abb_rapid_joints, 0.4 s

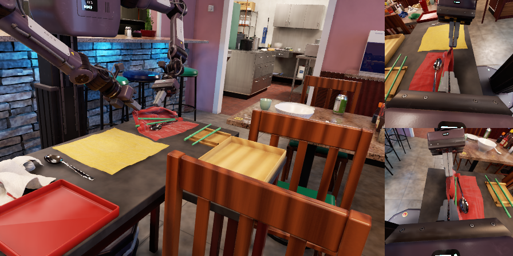R joints 66 44 -126 120 5 -14 -147, 288 44 86, 14 79 -60, 97 1 23, 2. L joints 60 82 -117 119 -10 17 -165, 295 162 82, 15 -79 -60, -97 -1 -23, 1. Torso joints 809. Base. Camera 987 -743 379, -47 82 -33, 85 52 8
T_ROB_R: MoveAbsJ [66.1,44.2,-126.4,120.3,5.4,-13.7,-146.6], vmax, fine, tool0;
T_ROB_R: g_MoveTo 2.1;
T_ROB_L: MoveAbsJ [60.2,82.4,-117.0,119.4,-9.5,17.5,-164.7], vmax, fine, tool0;
T_ROB_L: g_MoveTo 1.5;
Set_torso [809.0];
Set_base [0.0,0.0,0.0];

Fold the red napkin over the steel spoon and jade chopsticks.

T_ROB_R: MoveAbsJ [61.2,43.8,-128.5,120.5,10.3,-15.7,-152.1], vmax, fine, tool0;
T_ROB_R: g_MoveTo 3.4;
T_ROB_L: MoveAbsJ [55.6,83.0,-119.5,120.1,-5.0,16.6,-168.9], vmax, fine, tool0;
T_ROB_L: g_MoveTo 3.1;
Set_base [-0.2,0.0,0.0];
